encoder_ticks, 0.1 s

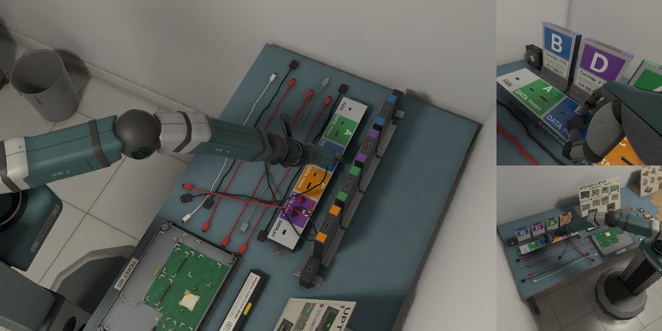R joints 51 83 52 3 41, 563 -574 46, 44 9 -90, 12 -99 -4, 18, tips 17 24 107, 16 72 109, 6 43 74. Torso joints 768. Base. Camera -137 -755 1431, 39 23 -89, 38 -92 -7
2632,2992,2643,2078,2518,18,17,24,107,16,72,109,6,43,74,768,0,0,2048

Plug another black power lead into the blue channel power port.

2632,2993,2619,2117,2418,18,17,24,107,16,70,108,6,43,74,768,0,0,2048
